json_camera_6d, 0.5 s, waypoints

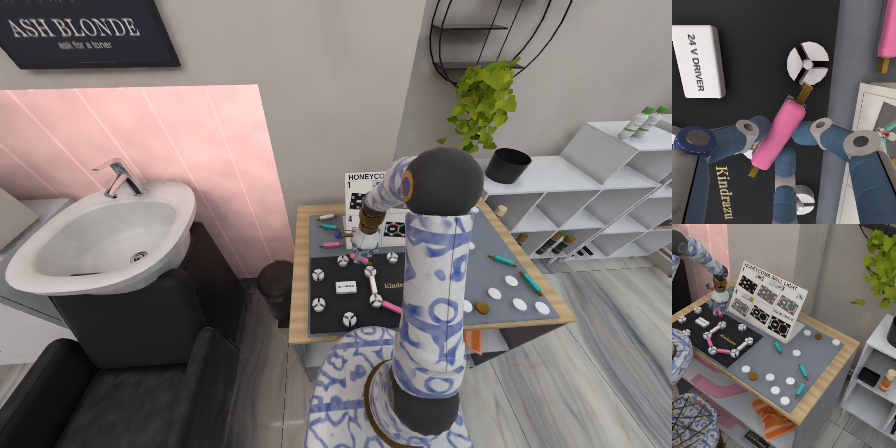R 85 115 799, -9 68 72, 43 -63 65, 18, tips 0 -21 146, 12 9 144, -13 9 144. Base. Head -4 47. Camera 748, 0 -68 -73
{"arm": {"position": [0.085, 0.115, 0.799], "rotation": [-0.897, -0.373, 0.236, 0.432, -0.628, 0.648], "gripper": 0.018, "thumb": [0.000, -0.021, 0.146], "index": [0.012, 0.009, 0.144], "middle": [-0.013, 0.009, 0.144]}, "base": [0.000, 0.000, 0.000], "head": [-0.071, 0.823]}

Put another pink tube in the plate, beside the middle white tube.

{"arm": {"position": [0.079, 0.129, 0.817], "rotation": [-0.896, -0.378, 0.231, 0.431, -0.624, 0.651], "gripper": 0.004, "thumb": [0.000, -0.015, 0.143], "index": [0.009, 0.006, 0.142], "middle": [-0.011, 0.005, 0.143]}, "base": [0.000, 0.000, 0.000], "head": [-0.073, 0.823]}
